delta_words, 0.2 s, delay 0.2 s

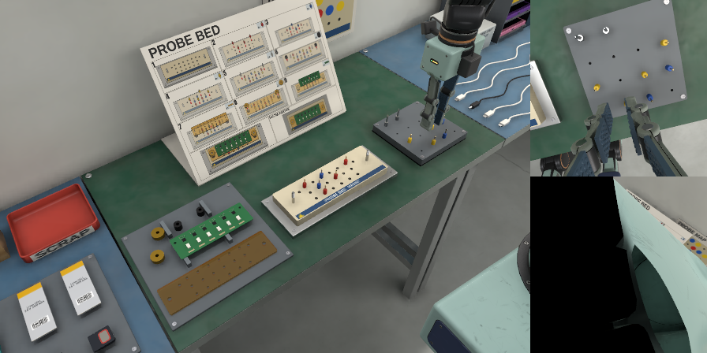R 326 598 724, 0 100 -1, 83 0 56, 20. Base. Camera 690, -4 72 69, 100 5 0

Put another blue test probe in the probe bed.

R right 41 down 21 away 17 tipaway 0 B500500500
